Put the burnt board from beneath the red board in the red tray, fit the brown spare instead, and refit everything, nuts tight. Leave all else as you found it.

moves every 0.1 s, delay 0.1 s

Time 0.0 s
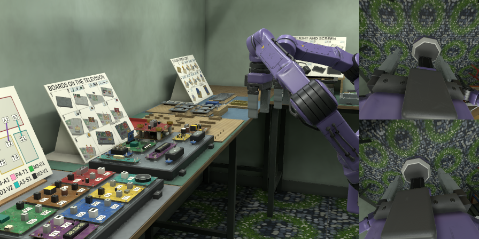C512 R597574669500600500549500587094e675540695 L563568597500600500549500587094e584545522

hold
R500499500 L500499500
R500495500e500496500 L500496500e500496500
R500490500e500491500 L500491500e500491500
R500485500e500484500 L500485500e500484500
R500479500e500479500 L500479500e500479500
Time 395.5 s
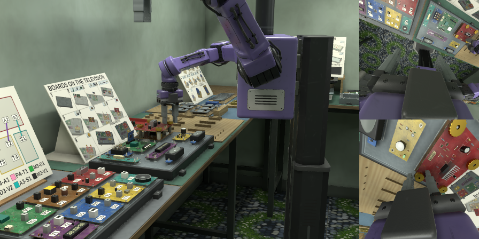C512 R491596689500600500413500450033e546529751 L475498583500600500512500599094e523475523

R500500500500417501500e502506500
R500500500500417500500
R500500500499417500500
R500500500500417500500
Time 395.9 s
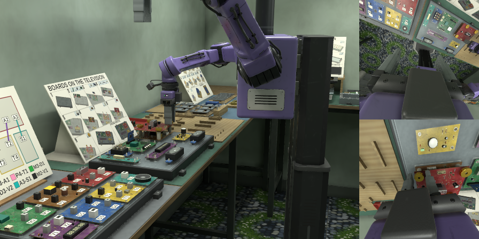C512 R491596689500600500485500401033e546531751 L475498583500600500512500599094e523475523

R500500500500419500500e502507500
R500500500500427500500
R501500500500438500500
R500500500500458500500
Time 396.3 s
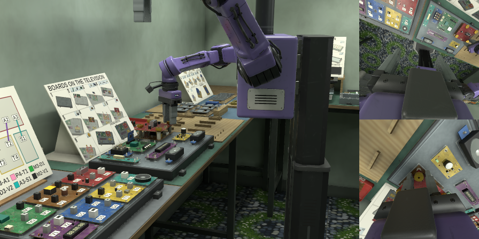C512 R491596689500600500566500425033e547532751 L475497583500600500512500599094e523474523

R500500500500477500467
hold
hold
hold
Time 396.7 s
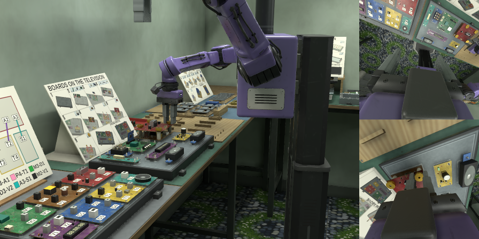C512 R491596689500600500589500454021e547533751 L475498583500600500512500599094e523474523

R501500500500503500500
R501500500500516500500
R501500500500532500500
R501500500500552500500
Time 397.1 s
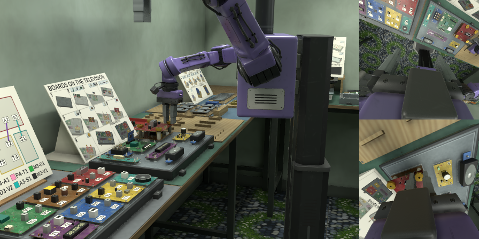C512 R491596689500600500585500448021e547533751 L474498583500600500512500599094e523474523

R501500500499567500500e500497500
R501500500500576500500
R501500500500580500500
R501500499500581500500e499496500
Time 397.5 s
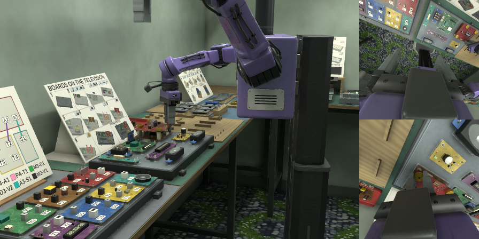C512 R491596689500600500532500405021e546532752 L474498583500600500512500599094e523475523

R501500499500581500500
R501500499500582500500e500499500
R501500499500582500500
R501500499500582500500
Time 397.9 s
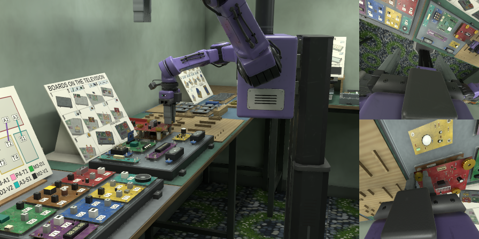C512 R491596689500600500447500415021e546530751 L474498584500600500512500599094e523474523

R501500499500581500500
R501500499500581500500e499495500
R501500499500582500500
R501500499500582500500e500498500
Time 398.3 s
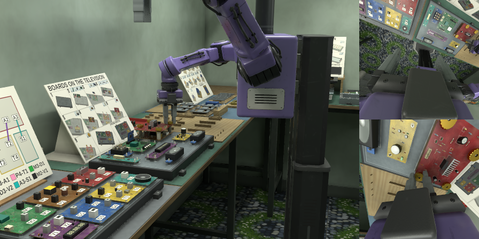C512 R491596689500600500401500486021e546529751 L475498584500600500512500599094e523474523

R501500499500582500500
R501500499500581500500
R501500499500581500500e499495499
R501500499500582500500
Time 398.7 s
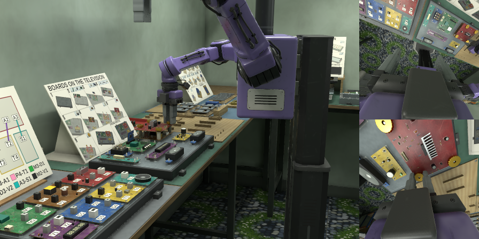C512 R491596689500600500427500568021e546528752 L475498584500600500512500599094e523475523

R501500499500582500500e499497500
R500500499500582500500
R500500499500580500500
R500500499500572500500e499496500
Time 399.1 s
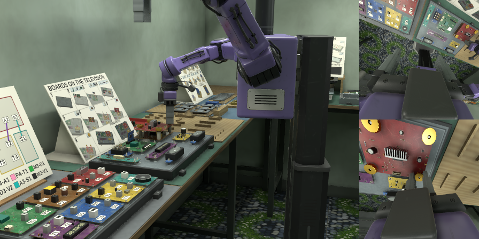C512 R491596689500600500506500600021e546526751 L475498584500600500512500599094e523475523

R500500499500561500500
R500500500500542500500
hold
hold
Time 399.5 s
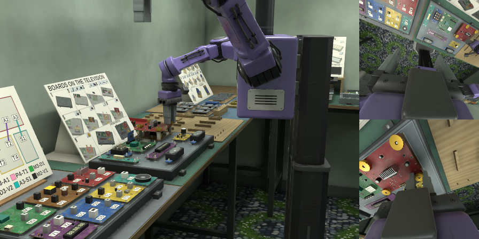C512 R491596689500600500563500578021e545525751 L475498584500600500512500599094e523475523

hold
hold
hold
R500500500500501500515
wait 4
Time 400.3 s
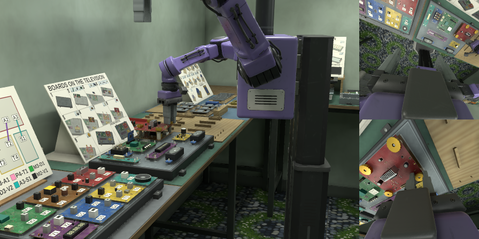C512 R491596689500600500566500575021e545525751 L475498583500600500512500599094e523475523

hold
hold
hold
R501495500
R501487500
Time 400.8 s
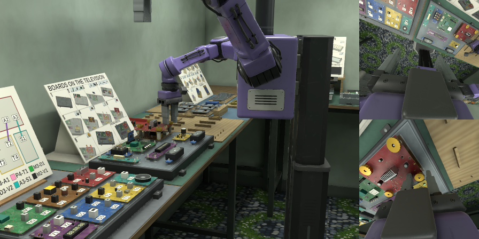C512 R491596689500600500567500574036e545525751 L475498583500600500512500599094e523475523

R501473498500498500511
R500458494500494500500e501488500
R501447487500485500539e495486497
R503442479500474500500
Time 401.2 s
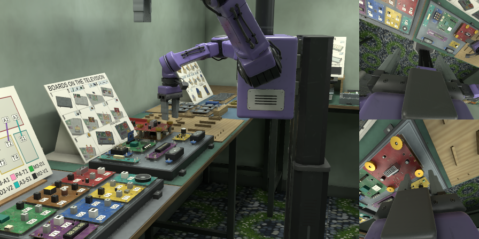C512 R491590689500600500566500575047e546522751 L475498584500600500512500599094e523475523

R504448475500469499517
R504459477500471499500
R502473483500479499500
R501485491500488500500
